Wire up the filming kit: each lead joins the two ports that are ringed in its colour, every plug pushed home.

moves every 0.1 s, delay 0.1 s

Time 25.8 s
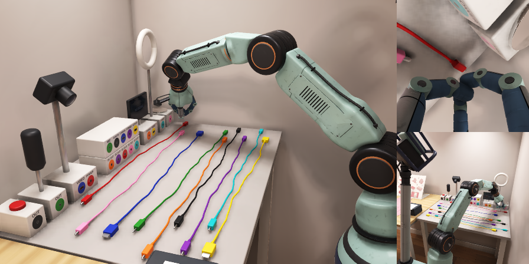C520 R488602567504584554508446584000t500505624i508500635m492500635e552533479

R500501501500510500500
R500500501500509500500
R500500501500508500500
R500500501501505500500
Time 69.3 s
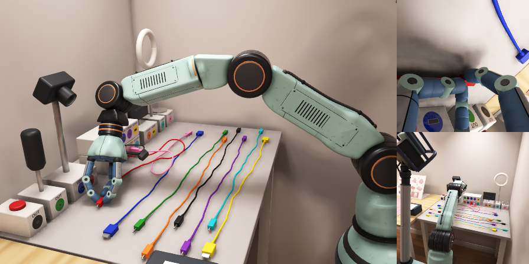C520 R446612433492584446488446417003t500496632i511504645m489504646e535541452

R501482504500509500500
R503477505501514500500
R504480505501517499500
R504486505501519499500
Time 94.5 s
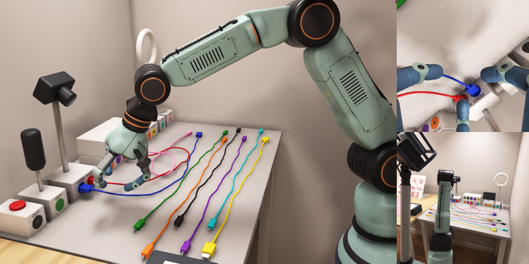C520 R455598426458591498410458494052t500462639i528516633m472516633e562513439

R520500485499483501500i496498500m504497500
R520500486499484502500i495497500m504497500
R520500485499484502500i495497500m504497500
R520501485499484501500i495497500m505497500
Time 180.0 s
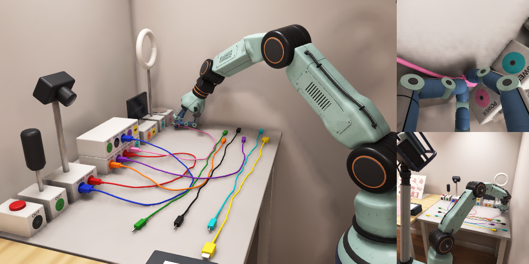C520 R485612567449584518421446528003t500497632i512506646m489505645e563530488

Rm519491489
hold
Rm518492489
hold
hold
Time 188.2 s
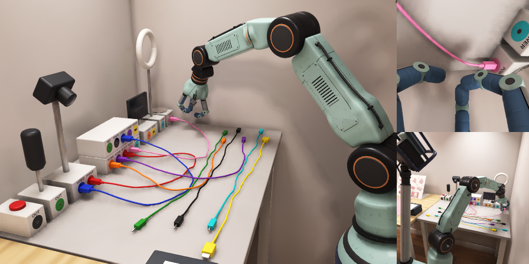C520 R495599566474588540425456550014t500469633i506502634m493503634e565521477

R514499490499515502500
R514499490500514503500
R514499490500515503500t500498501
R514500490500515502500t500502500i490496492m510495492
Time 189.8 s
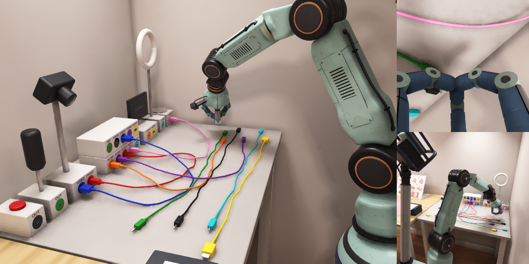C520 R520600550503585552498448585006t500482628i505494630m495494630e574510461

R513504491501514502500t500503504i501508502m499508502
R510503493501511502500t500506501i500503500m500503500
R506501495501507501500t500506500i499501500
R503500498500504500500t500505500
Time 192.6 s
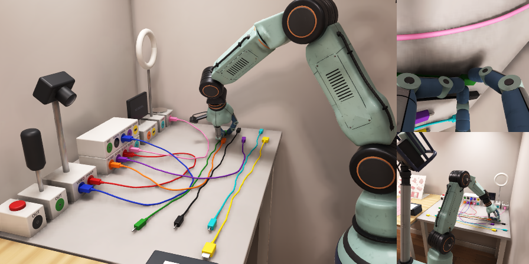C520 R526612542518584551528446579011t500494632i515508647m485508646e570512462

hold
hold
R500501501
Ri483491492m517490492
Ri481490490
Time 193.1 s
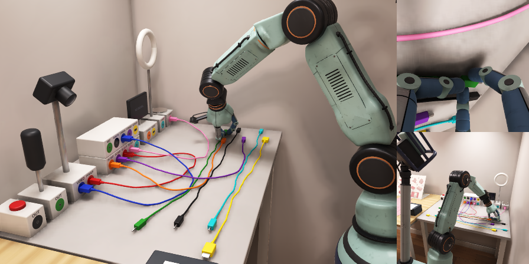C520 R526612543518584551528446579010t500494631i515508647m485508646e569512462

Ri480489487m518490491
Ri479491486m520492487
hold
Ri480493487m520493488
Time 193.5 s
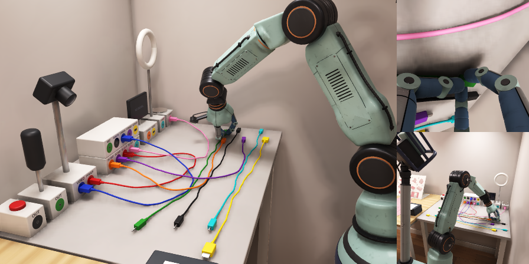C520 R526612543518584551528446579005t500493631i512504645m488504645e570512462

hold
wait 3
R500496498500496500500
R499489497500491500500
R498482496499486500500
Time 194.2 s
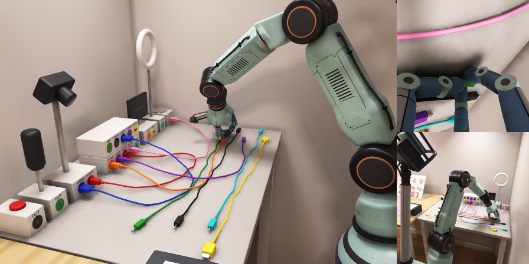C520 R526612543517584551526446580005t500493632i511503645m488503645e570512462

R498479495499483500500
R494481496499482500500
R491486497499481500500
R488490499499481500500
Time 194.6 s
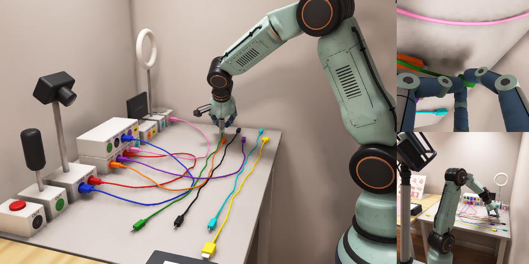C520 R524603541505585553507447584005t500493632i511503645m488503645e577507456

R488491499499481500500
R488491499499481500500
R487491499499481500500
R487491500499481500500
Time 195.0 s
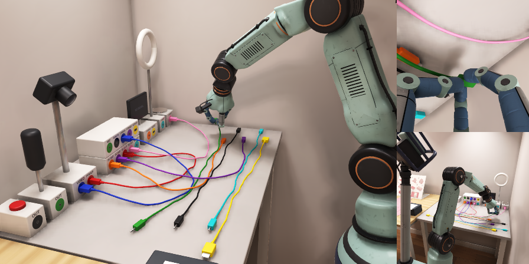C520 R519599540490585551483448584005t500493632i511503645m488503645e580505454

R488492500499481500500
R487492499499481500500
R487491499499481500500
R487491500499480500500
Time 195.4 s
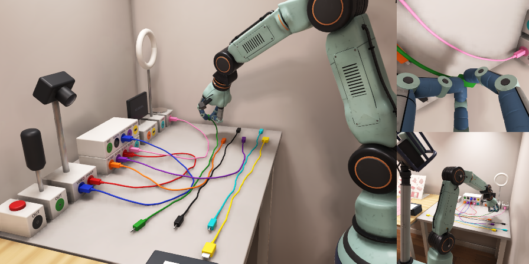C520 R513595540476586545460449576005t500493632i511503645m488503645e582505454

R487492500499480499500
R488492499499481499500
R487491499500481500500
R487491498500480500500
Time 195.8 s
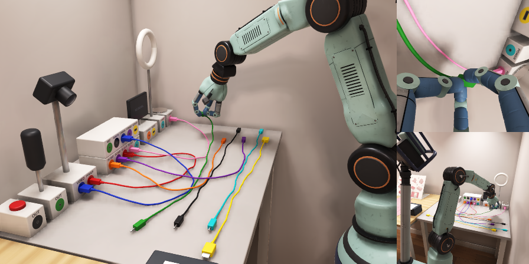C520 R507592539465587536440450562005t500493632i511503645m488503645e581505455

R486492494499481499500
R482491481499485499500
R479490466500490500500
R479489456500494500500
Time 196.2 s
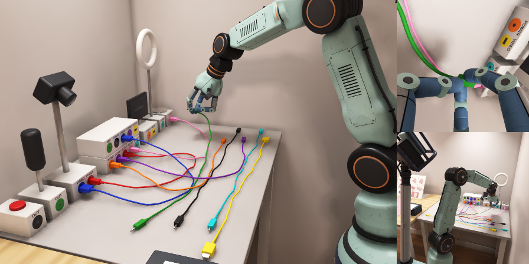C520 R500588535458587525425451545005t500493632i511503645m488503645e580506457

R478490452500496500500
R477490451500496500500
R477492451500496500500
R476496452499496500500
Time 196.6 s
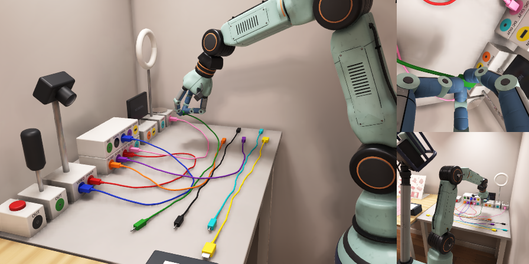C520 R490583515456587522422451538005t500493632i511503645m488503645e584503450

R474500453499496500500
R472504453499496500500
R472507454499496500500
R471509454500496500500
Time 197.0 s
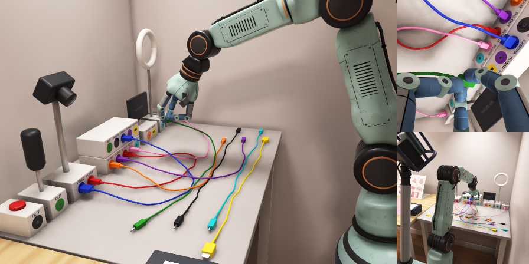C520 R479583494455587519420451534005t500493632i511503645m488503645e583503447

R470509456500496500500
R465510462499496500500
R461511471499496501500
R466509483500496501500
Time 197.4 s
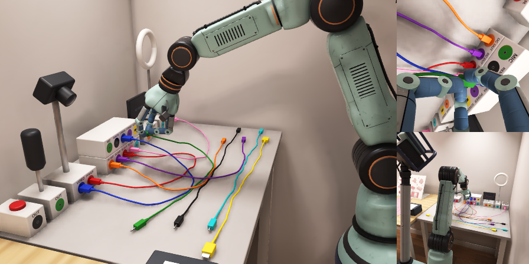C520 R466587475455588517417452530005t500493632i511503645m488503645e575506447

R476506492
R488503498
hold
hold
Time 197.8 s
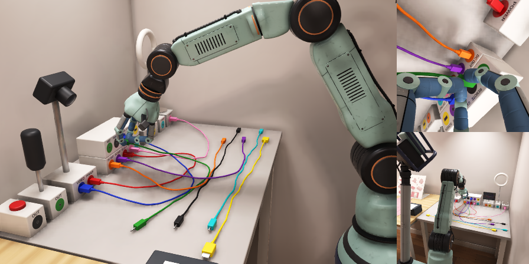C520 R455590470454588515417452527005t500493632i511503645m488503645e566511448

hold
hold
R498504499499500497500
R496507498498500493500
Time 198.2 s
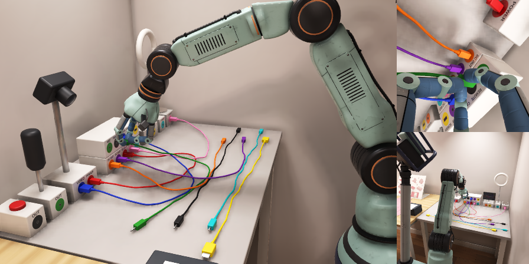C520 R455590470454587515417451527005t500493632i511503645m488503645e567511448

R494508497497501492500
R494507497498501493500
R494505499499501495500
R494503500499501497500
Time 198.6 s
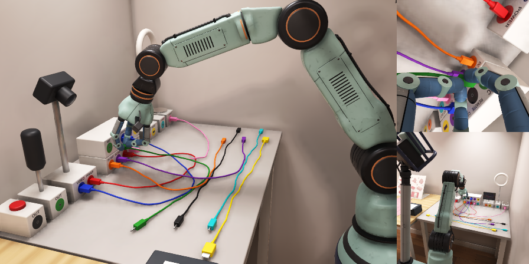C520 R453593469463592513413461529005t500493632i511503645m488503645e560515448

R494502501
R494501502
R495500502
R495499502
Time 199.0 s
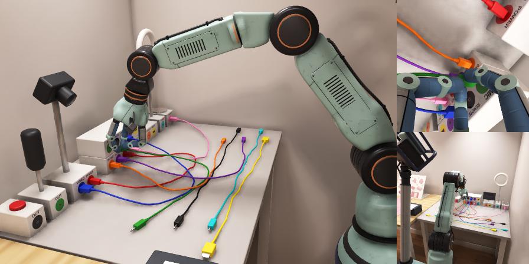C520 R451594469466593512412464530005t500493632i511503645m488503645e556518449

R494499502
R493499502
hold
R497501501
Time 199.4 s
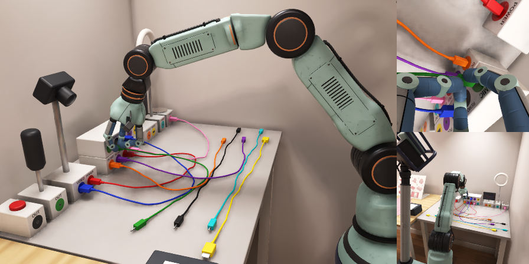C520 R449594470466593512412464530005t500492632i512502645m488502645e554519449

hold
R498500501
hold
R495499502
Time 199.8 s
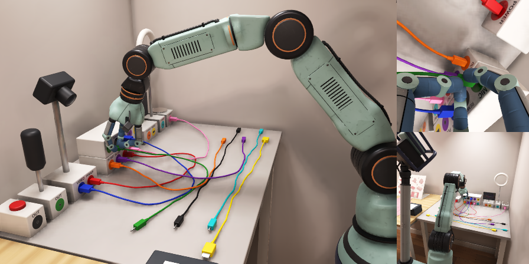C520 R448594470466593512412464530006t500492632i512502645m488502645e554519449

R493499502
R492499503
R492500503
R492500503m520497489
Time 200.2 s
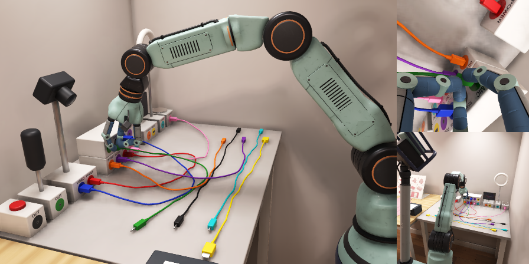C520 R448593470466593512411464530006t500490632i512501644m488501645e553520450

Rm520497489
hold
hold
R492501503
R491501503
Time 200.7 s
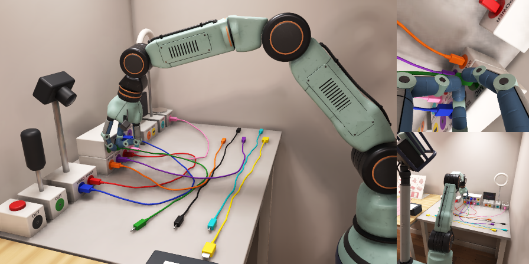C520 R447593471467594512411465530007t500489632i512500644m488500645e552521450

hold
hold
hold
R493498502
hold
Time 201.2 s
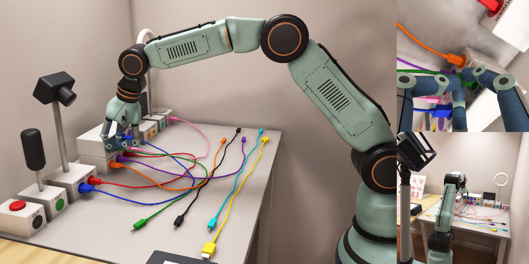C520 R446594471467594512411465530007t500489633i512500644m488499645e552521450

hold
hold
R496499501
R498500501
R501500500
